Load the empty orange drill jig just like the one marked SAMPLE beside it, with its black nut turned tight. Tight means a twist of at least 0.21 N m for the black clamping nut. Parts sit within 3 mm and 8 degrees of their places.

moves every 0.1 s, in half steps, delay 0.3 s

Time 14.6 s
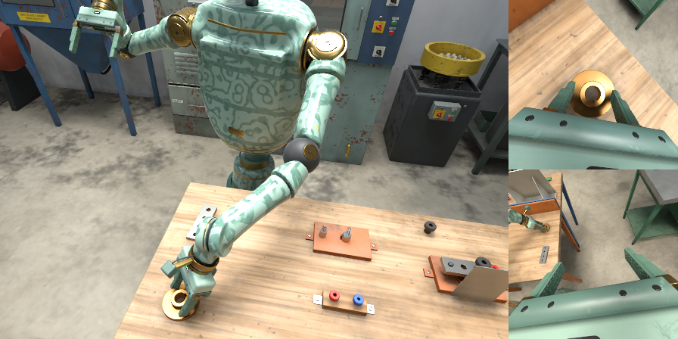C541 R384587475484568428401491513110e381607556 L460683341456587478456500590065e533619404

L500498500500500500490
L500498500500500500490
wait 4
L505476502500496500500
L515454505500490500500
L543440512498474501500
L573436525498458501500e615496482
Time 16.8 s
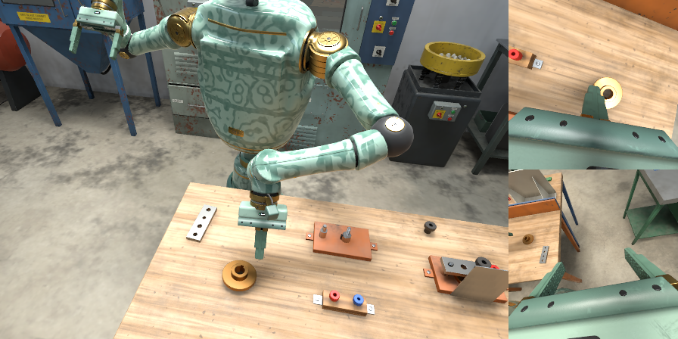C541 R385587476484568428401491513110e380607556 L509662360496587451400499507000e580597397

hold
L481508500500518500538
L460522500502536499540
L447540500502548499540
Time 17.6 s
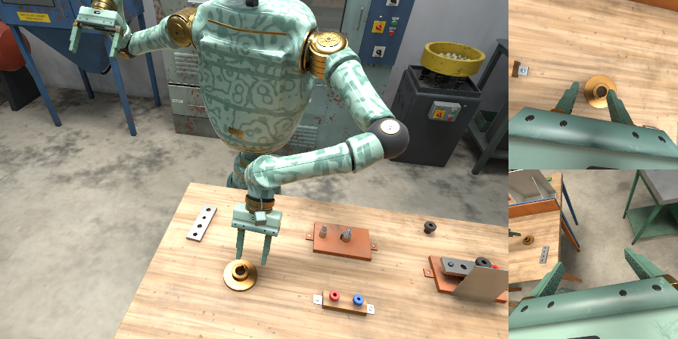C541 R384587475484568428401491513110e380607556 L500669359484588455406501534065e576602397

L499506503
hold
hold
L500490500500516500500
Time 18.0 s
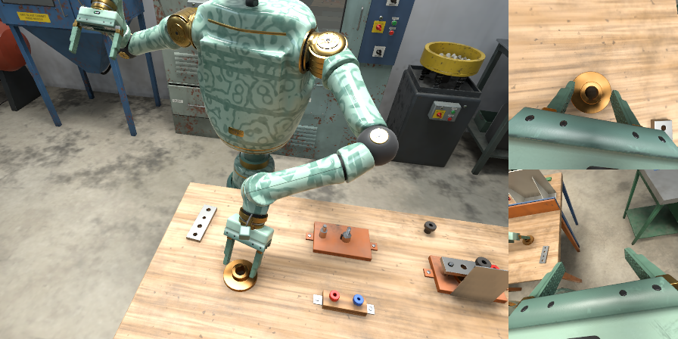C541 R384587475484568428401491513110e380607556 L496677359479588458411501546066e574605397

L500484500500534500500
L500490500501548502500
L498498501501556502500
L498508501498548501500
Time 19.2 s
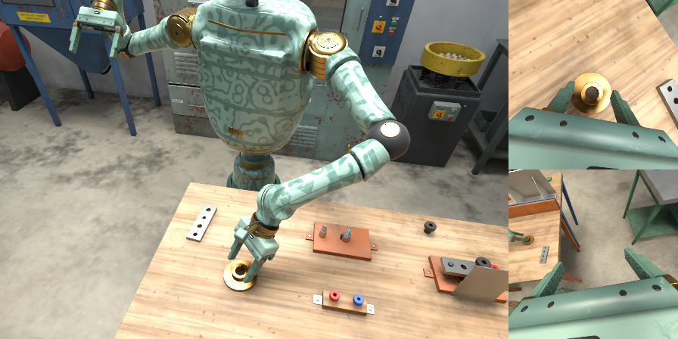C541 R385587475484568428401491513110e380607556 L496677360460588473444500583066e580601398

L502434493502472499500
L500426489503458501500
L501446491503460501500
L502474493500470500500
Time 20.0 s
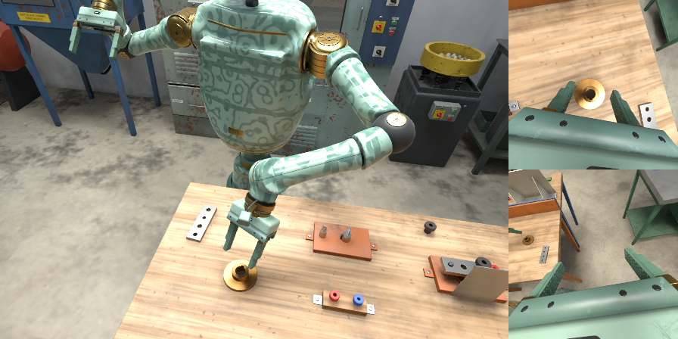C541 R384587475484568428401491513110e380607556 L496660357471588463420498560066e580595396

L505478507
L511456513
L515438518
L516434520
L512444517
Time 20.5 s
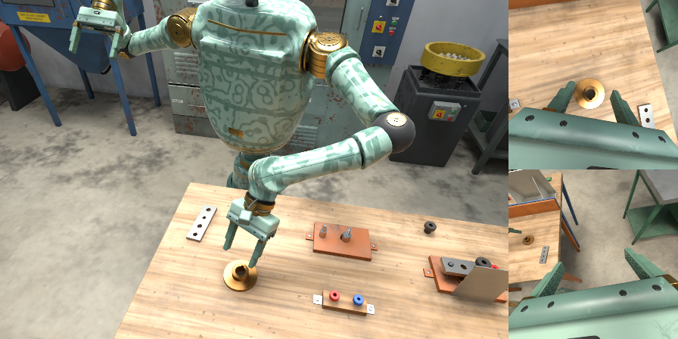C541 R384587475484568428401491513110e380607556 L496657358471588463420498560066e582593397

L508460512
L504480505
hold
hold
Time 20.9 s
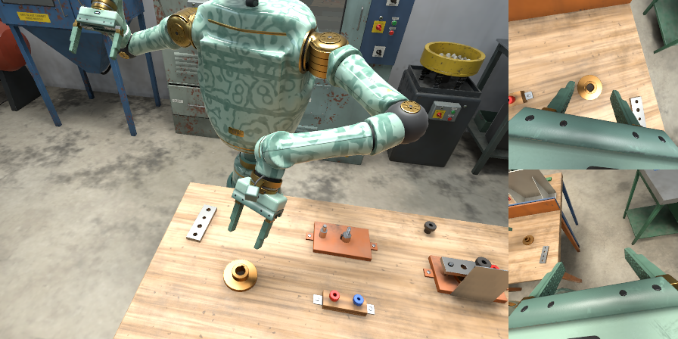C541 R384587475484568428401491513110e380607556 L499644362470588463420498560066e586587398

hold
L505478507
L509454514
L513438519
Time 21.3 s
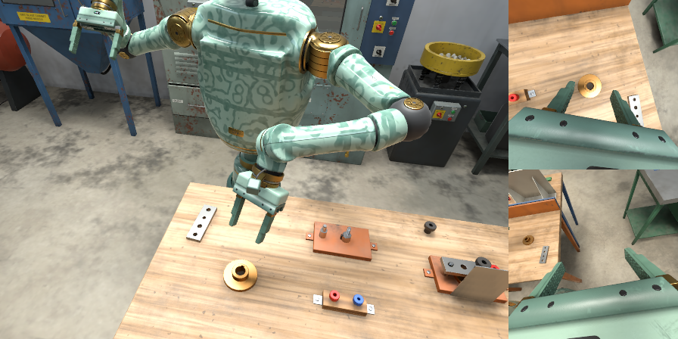C541 R384587475484568428401491513110e380607556 L500643362470588463420498560066e586587398

L516434520e520464508
L512444517
L508460512
L504480505
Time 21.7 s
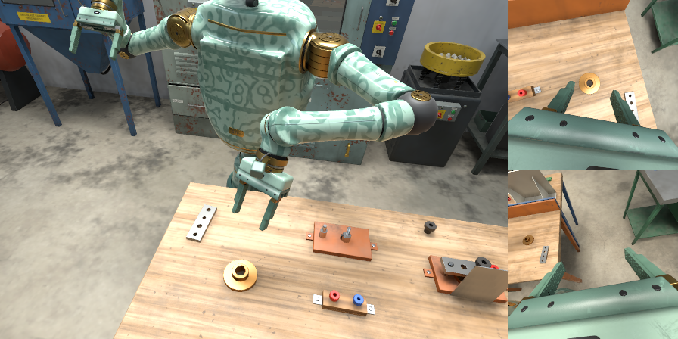C541 R384587475484568428401491513110e380607556 L502631366470588463420498560066e590581399

hold
hold
hold
L496522495500496500500
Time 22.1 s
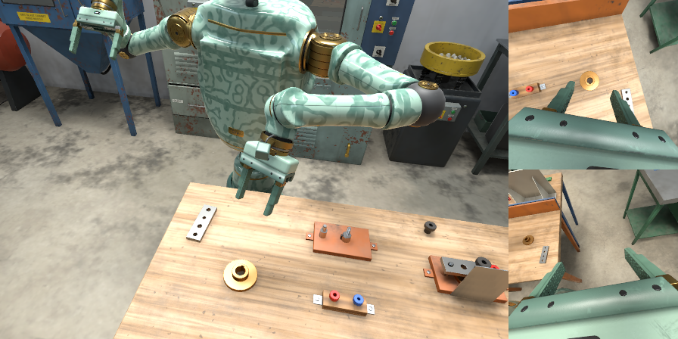C541 R384587475484568428401491513110e380607556 L503625367470588463420498560066e591579400

L490550489499492498500
L486572484499490498500
L483586481497490499500
L483592483498490501500
L484596485498488501500
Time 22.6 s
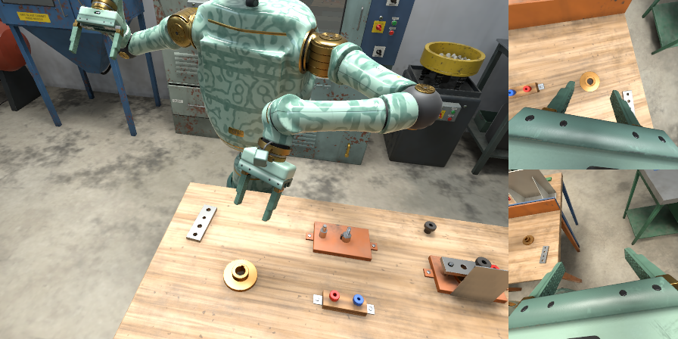C541 R385587476484568428401491513110e380607556 L502633365473588462418499557066e587583398

L486596486498490501500
L487594488499492498500
L490592491499494498500e468542499
L494582494498496501500e475538502
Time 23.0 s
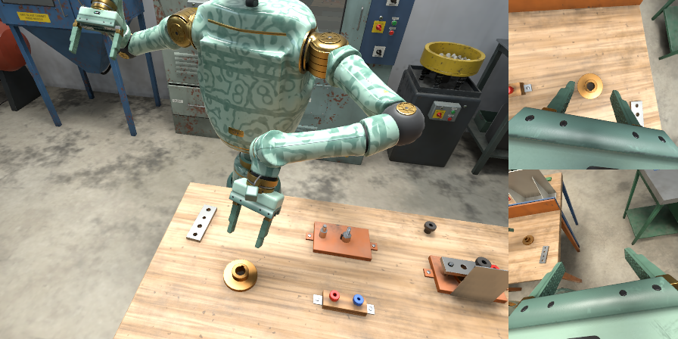C541 R385587475484568428401491513110e380607556 L498654361476588459413500550066e580593396

L497562497
L499540498
L500518500500498500500
hold
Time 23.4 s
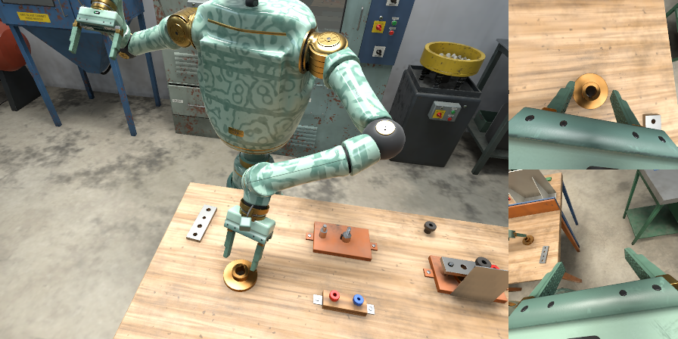C541 R384587475484568428401491513110e380607556 L496673359479588458411501546066e574602396

hold
hold
hold
hold
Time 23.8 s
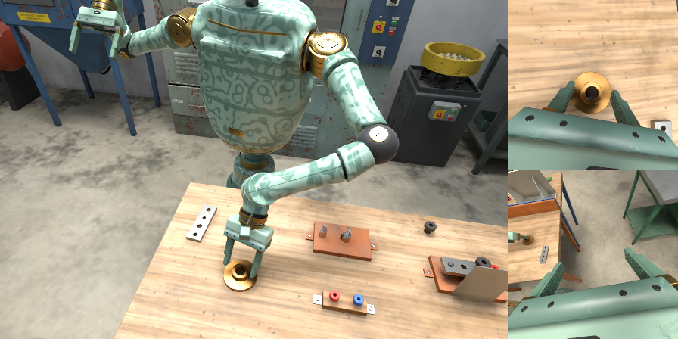C541 R384587475484568428401491513110e380607556 L496677359479588458411501545066e574603397

L502498499
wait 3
L500512500
L498524501500502500500
L499526503
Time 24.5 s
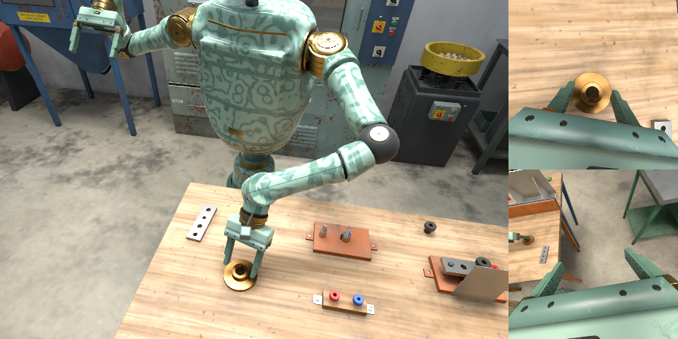C541 R384587475484568428401491513110e380607556 L496677359479588458411500545066e574603397

L501524502
L501514502
hold
hold
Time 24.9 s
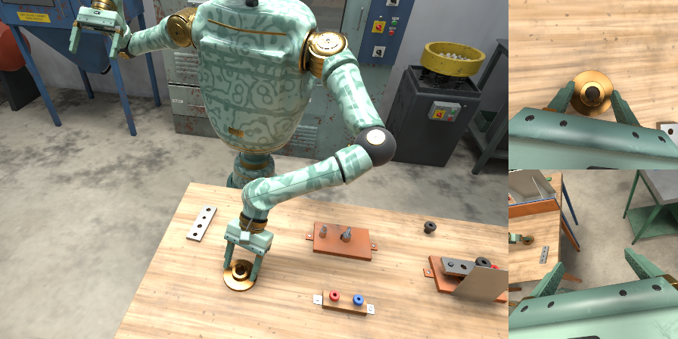C541 R384587475484568428401491513110e380607556 L496682359479588458411501546066e573606397

L500498500500500500460
L500498500500500500460
L500500500498500501460
L500500500498500501490
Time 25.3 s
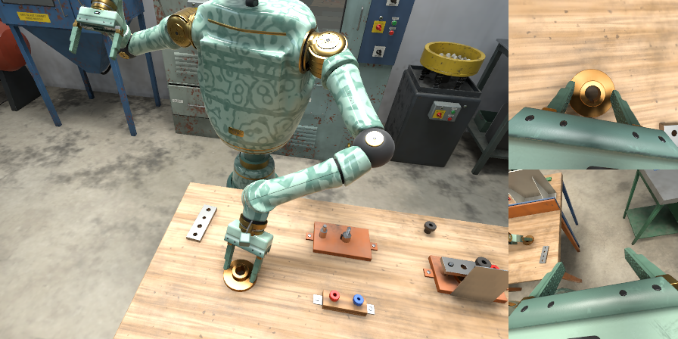C541 R384587475484568428401491513110e380607556 L496683359479588458411501546055e573606397

L500500500500500500490
L500500500500500500490
hold
hold
hold
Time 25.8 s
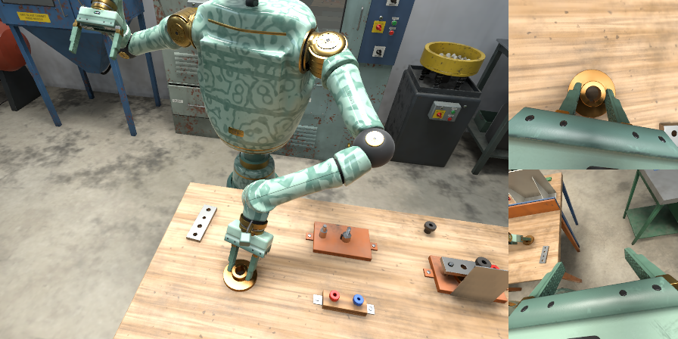C541 R384587475484568428401491513110e380607556 L496682359479588458411501546043e573606398

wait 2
L504476501500498500500
L514452504500492500500
L538434512500474500500
L568428523498454501500
L587436529498442501500e546456505
L596452532500434500500e539442501
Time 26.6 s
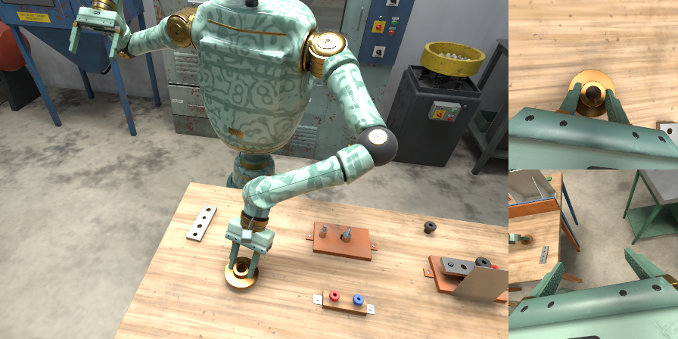C541 R384587475484568429401491513110e380607556 L499677360481588457409501541043e577602397

L601464532500432500500e530440502
L602470536500430500500e534448507
L603476538500430500500e536462513
L603480540500430500500e541476519
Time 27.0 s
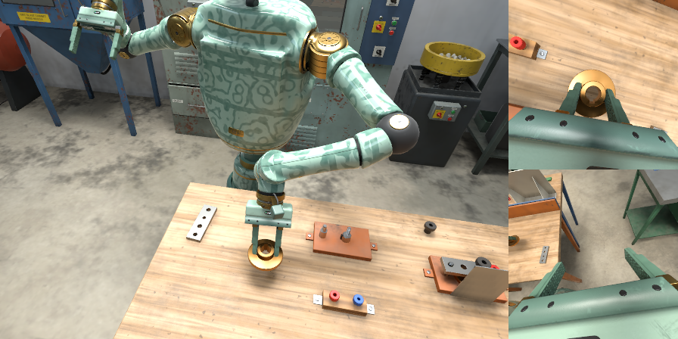C541 R385587475484568428401491513110e380607556 L518665367502588453400501498043e586591398

L601482538497432499500e545486524
L600484541499432498500e549490529
L600488543500430500500e551494535
L598490542500430500500e550498539
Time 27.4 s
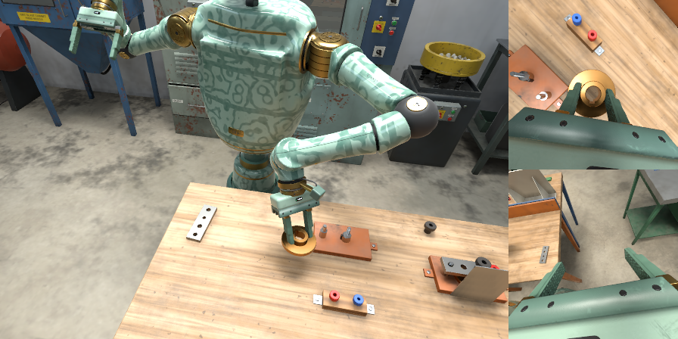C541 R385587475484568428401491513110e380607556 L540661375524588460415500448043e595586402

L593492541499434498500e549498542
L584498538499440498500e544494540
L556508527499460498500
L528516513500480500500
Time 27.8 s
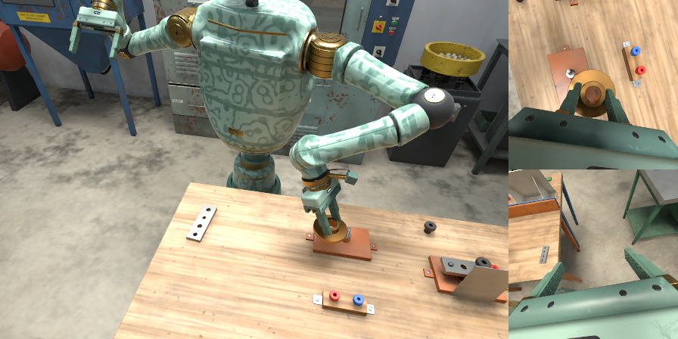C541 R385587475484568428401491513110e380607556 L562659384541588478451500413043e606585411

L508510506500492500500
L501500502
hold
hold
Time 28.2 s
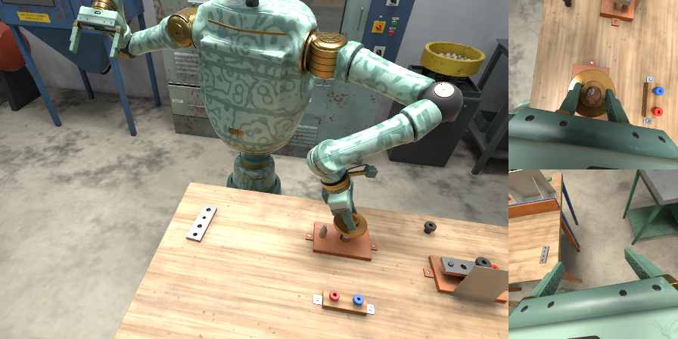C541 R385587475484568428401491513110e380607556 L572663388546588489475501403043e610585415

L501512502498496501500
L501532502498494501500
L501542502500496500500
L498542501
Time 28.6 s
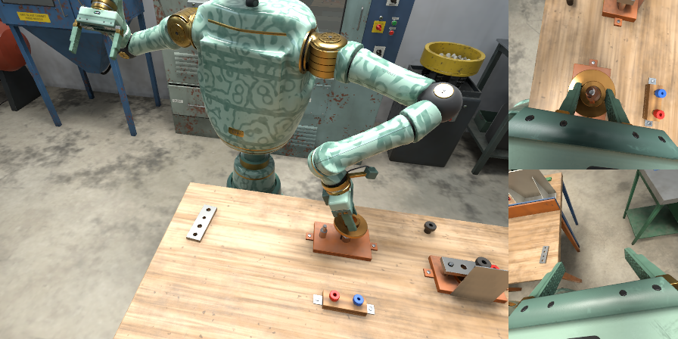C541 R385587475484568428401491513110e380607556 L573664388546588489477500403043e610586414

L499532503
L499518503
L499512503
L500514500
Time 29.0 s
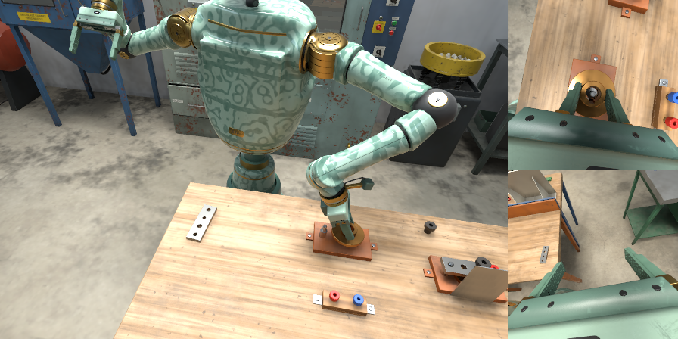C541 R385587475484568429401491513110e380607556 L573674388546588490479500402043e607589412

L500514500
L498512501
L499506503
hold
